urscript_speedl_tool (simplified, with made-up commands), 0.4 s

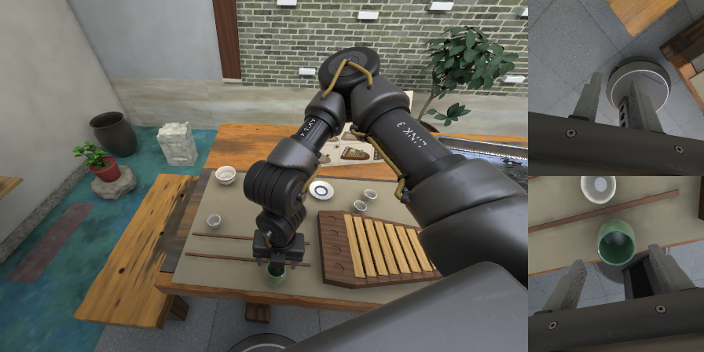R 32 547 215, 0 100 0, 100 0 -9, 74. L -519 401 115, 0 100 0, 84 0 54, 32. Base. Head -19 46. Camera 661, 0 72 69, 100 0 0

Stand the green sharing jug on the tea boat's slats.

right: speedl(in_tool([-0.001, 0.002, 0.055, 0.00, 0.00, 0.00]), a=5)
right: rq_move(83)
left: speedl(in_tool([0.000, 0.000, 0.000, 0.00, 0.00, 0.00]), a=5)
left: rq_move(181)
set_base([0.000, 0.000, 0.000])
set_head([0.00, 0.00])
